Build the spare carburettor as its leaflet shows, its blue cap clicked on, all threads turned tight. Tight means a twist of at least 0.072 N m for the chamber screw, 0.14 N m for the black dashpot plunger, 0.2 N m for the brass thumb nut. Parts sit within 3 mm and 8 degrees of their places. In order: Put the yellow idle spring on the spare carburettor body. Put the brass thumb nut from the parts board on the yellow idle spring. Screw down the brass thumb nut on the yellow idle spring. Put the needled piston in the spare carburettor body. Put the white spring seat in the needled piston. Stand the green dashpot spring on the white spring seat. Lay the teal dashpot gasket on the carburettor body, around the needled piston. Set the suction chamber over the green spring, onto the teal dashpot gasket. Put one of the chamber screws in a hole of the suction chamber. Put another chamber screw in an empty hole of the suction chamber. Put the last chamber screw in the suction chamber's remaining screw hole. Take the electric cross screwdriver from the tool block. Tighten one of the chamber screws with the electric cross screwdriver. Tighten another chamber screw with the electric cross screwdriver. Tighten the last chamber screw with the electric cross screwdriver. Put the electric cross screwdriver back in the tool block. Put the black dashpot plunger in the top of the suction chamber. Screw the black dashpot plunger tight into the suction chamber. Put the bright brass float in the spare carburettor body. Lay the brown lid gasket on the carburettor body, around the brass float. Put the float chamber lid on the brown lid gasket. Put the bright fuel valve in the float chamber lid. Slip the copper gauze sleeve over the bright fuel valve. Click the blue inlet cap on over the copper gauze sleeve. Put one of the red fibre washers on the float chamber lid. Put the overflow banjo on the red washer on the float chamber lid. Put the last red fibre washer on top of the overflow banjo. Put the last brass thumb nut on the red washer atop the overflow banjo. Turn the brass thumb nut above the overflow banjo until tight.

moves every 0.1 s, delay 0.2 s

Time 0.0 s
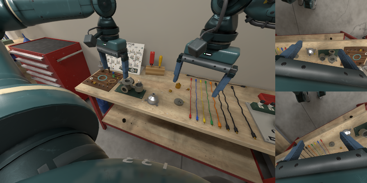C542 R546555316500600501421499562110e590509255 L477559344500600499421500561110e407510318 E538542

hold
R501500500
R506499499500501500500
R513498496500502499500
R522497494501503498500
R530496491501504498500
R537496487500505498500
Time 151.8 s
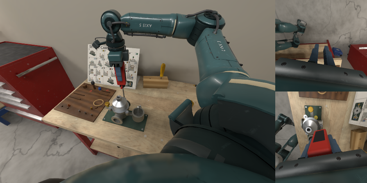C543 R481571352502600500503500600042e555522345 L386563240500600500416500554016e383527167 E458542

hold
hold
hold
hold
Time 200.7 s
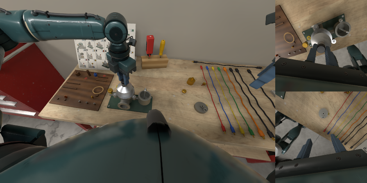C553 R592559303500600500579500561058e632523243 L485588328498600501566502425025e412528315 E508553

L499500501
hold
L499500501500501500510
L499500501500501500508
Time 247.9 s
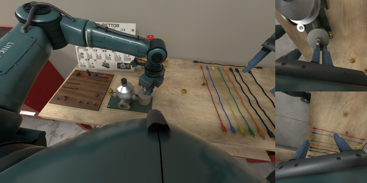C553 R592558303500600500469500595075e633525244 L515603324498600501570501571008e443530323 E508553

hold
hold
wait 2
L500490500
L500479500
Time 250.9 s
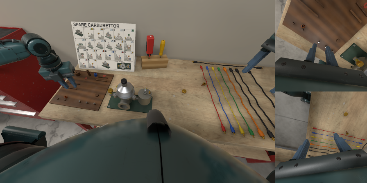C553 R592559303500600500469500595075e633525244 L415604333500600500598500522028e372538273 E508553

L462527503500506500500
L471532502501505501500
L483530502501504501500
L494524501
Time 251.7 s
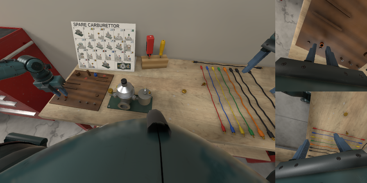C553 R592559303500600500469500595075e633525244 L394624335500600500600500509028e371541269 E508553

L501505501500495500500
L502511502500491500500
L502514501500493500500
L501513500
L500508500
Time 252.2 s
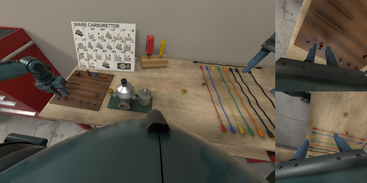C553 R592559303500600500469500595075e633525244 L395626335500600500599500516028e371541270 E508553

hold
hold
L500499500500500500497
hold
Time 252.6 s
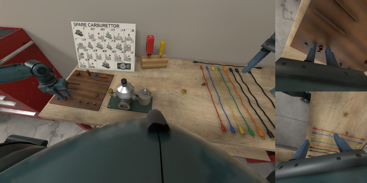C553 R592559303500600500469500595075e633525244 L395630335500600500598500518028e371542271 E508553

L500500500500500500497
hold
L500500500500500500497
hold
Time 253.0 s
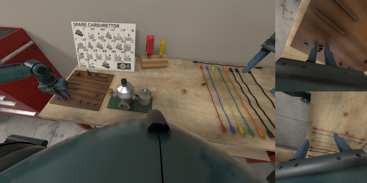C553 R592559303500600500469500595075e633525244 L395629335500600500598500518022e371542271 E508553

L500500500500500500497
hold
L500500500500500500497
hold
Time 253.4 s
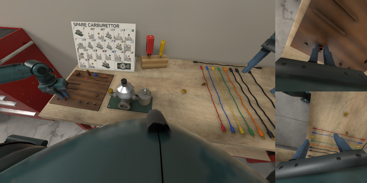C553 R592559303500600500469500595075e633525244 L395629335500600500598500518016e371542271 E508553

L500500500500500500497
hold
L500500500500500500497
hold
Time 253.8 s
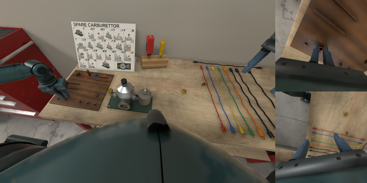C553 R592559303500600500469500595075e633525244 L395629335500600500598500518013e371542271 E508553

hold
L501490500
L504480500
L517473498500499500500
L530470497500497500500
Re500500499 L539470497500495500500e502493507
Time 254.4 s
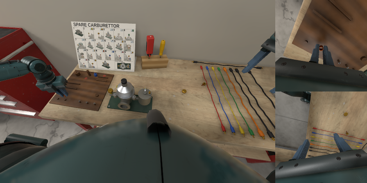C553 R592559303500600500469500595075e633525244 L397624335500600500598500519012e371541270 E508553

L544472496499495500500
L545472496499496500500
L545474496500496499500
L545474496500495499500
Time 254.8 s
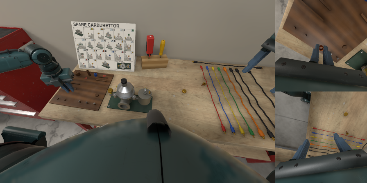C553 R592559303500600500469500595075e633524244 L414610333500600500597500525012e372538272 E508553

L545474495499495500500
L545473496499495500500
L546473496500495499500e516486527
L545474496500495499500e521483529
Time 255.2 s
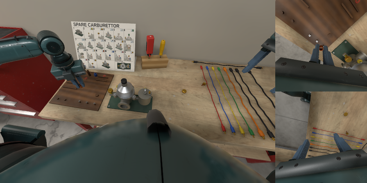C553 R592559303500600500469500595075e633524244 L434599331499600500595501532012e376536281 E508553

L545474496500496500500
L545474496499495500500
L546475496499494499500
L547478496500494499500
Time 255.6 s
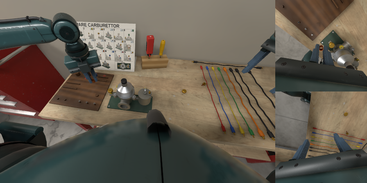C553 R592559303500600500469500595075e633525244 L453587330499600501592500538012e385529294 E508553

L549482496500495499500
L550488496500496500500e541484526
L551493495500496500500
L552498495500496499500
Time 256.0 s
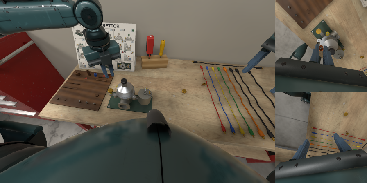C553 R592559303500600500469500595075e633524244 L474578328500600500589500546012e399523307 E508553

L552503495500495499500
L549512496500495500500e545498516
L546520496500496500500
L542528497500496499500
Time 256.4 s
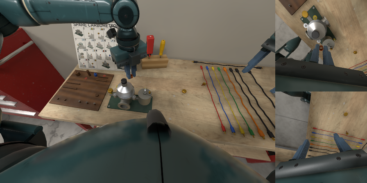C553 R592559303500600500469500595075e633524244 L497578325500600500585500552012e419519316 E508553

L536533497500495499500
L523530498
L510523500
L503513500
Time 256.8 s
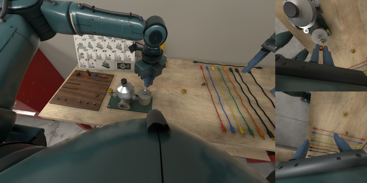C553 R592559303500600500469500595075e633524244 L514591324499600500582500558012e438524321 E508553

hold
hold
hold
L499503501
L498508501
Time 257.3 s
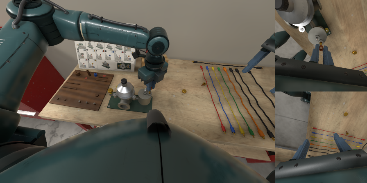C553 R592559303500600500469500595075e633525244 L515596324500600501582500558012e441527322 E508553

L498510500
L499509500e502500500
L500509500e503500500
L501508500e502505501
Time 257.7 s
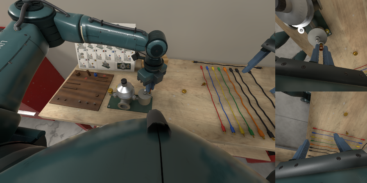C553 R592559303500600500469500595075e633525244 L515598324500600501582500558012e441529322 E508553

L500508500e502507501
L500507500e501502500
L500505500e501502500
hold
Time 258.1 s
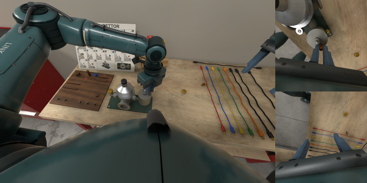C553 R592559303500600500469500595075e633525244 L515602324500600501582500558012e441530323 E508553

hold
hold
L500501500499500500508
hold
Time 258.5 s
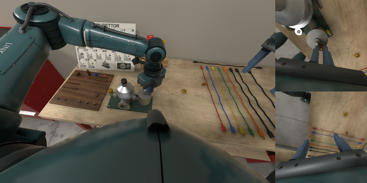C553 R592558303500600500469500595075e633524244 L515603324500600501582500558012e441530323 E508553

hold
hold
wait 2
L499489500
L497478502
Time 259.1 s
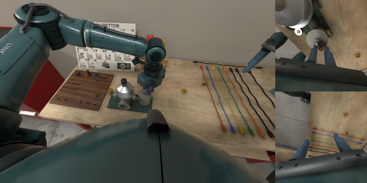C553 R592558303500600500469500595075e633525244 L515603324500600500582500558020e441530323 E508553

L489469507500499500500
L478464515500497501497
L469463521500497500500e472482493
L464471523500497500497e467485491
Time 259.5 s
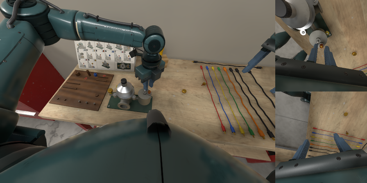C553 R592559303500600500469500595075e632525244 L511593326500600500581500559020e438527322 E508553

L460482525e465492490
L457492528500497500500
L457505529500496500500
L458516528500495500500
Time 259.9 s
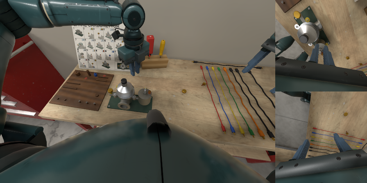C553 R592559303500600500469500595075e633525244 L495582337500600500579500562014e424521318 E508553

L459521527500495501500
L459522527501496501500e479511492
L459522527501497500500e480509491
L459522527500497500500e483511492
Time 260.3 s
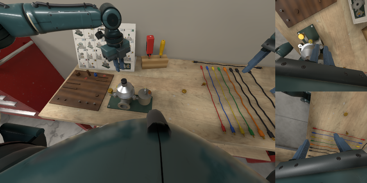C553 R592559303500600500469500595075e633525244 L477589349500600500574500567014e412526315 E508553

L459523527500496500500e487512494
L460522526500496500500
L459522526501497500500
L459522527501497501500
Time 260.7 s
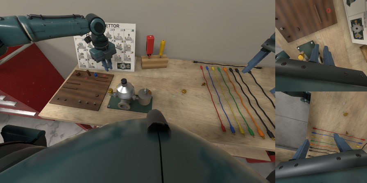C553 R592559303500600500469500595075e633525244 L459599361500600499570500571014e404531311 E508553

L460522527500496501500
L460522527500496500500
L460522526501496500500e504511503
L463523524501497500500e508511505
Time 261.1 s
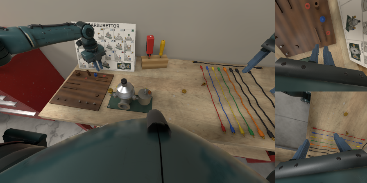C553 R592559303500600500469500595075e633525244 L442608373500600499567501575014e402537310 E508553

L475523516
R500500500 L488521508
L497512503
hold
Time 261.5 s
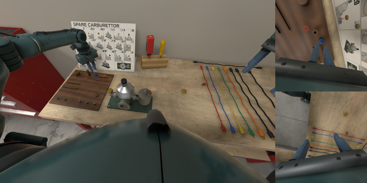C553 R592559303500600500469500595075e633525244 L428618381500600499564500577014e405542312 E508553

hold
L500499500500499500500
L500500500
L500501500
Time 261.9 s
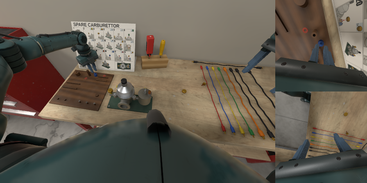C553 R592559303500600500469500595075e633525244 L428620382500600500564500577014e406544313 E508553

L500506500
L500511500
L500514500
L500513500
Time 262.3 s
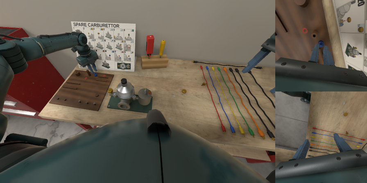C553 R592559303500600500469500595075e633525244 L428622382500600500563500577014e406545313 E508553

L500507500
hold
hold
L500501500500500501485
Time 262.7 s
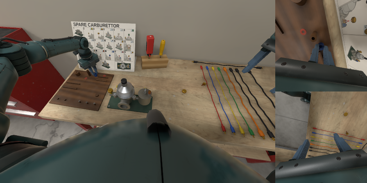C553 R592559303500600500469500595075e633525244 L428626382500600500564500577014e407547313 E508553

hold
L500501500500500500500
hold
hold
hold
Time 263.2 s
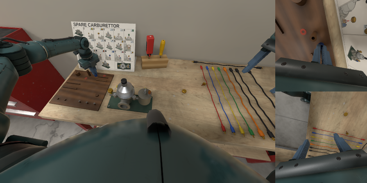C553 R592559303500600500469500595075e633525244 L428626382500600500564500577006e407547313 E508553

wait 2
L501491499
L503481498
L513472492
L524469485e489479494
L531469480e491480495
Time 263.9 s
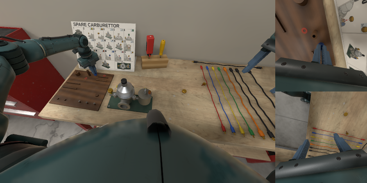C553 R592559303500600500469500595075e633525244 L428622381500600500563500577005e406545312 E508553

L535471478e495482496
L536472477
L536473476
L537473476
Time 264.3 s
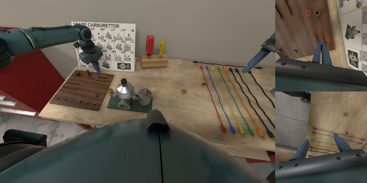C553 R592558303500600500469500595075e633524244 L441609373500600501563500577005e402537310 E508553

L537473476
L537473477e509484504
L536473477
L536473476499501500500
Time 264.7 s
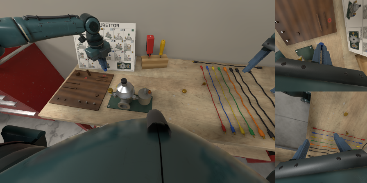C553 R592558303500600500469500595075e633524244 L457596363499600501563500577005e403531310 E508553

L537473477
L537473477
L536474476e519484506
L537477475e522483506
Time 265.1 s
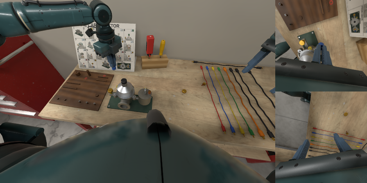C553 R592559303500600500469500595075e633525244 L473585352499600500564500577005e409525313 E508553

L539482475e525487507
L541494474e528492508
L541505474e530497509
L538517475e530503509
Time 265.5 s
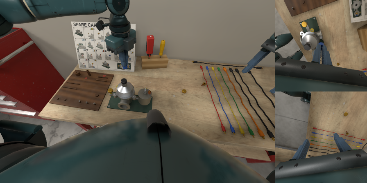C553 R592559303500600500469500595075e633525244 L489575341499600500564500577005e418518316 E508553

L536526477499500499500e530508509
L535530478
L532529480
L521526487
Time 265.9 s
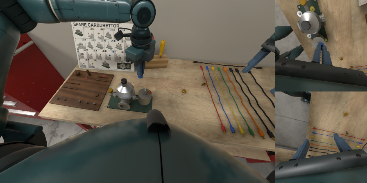C553 R592559303500600500469500595075e633525244 L506581330499600500564501577005e432519320 E508553

L509521494
L502512498
hold
hold
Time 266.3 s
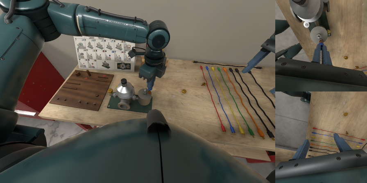C553 R592559303500600500469500595075e632525244 L515593324500600500564501577005e441524322 E508553

hold
L500503500
L500507499501500501500
L499509499
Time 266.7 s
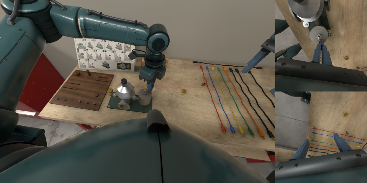C553 R592559303500600500469500595075e633525244 L515594324500600500564500577005e441525322 E508553

L499509500
L500510501
L500510500
L500506500
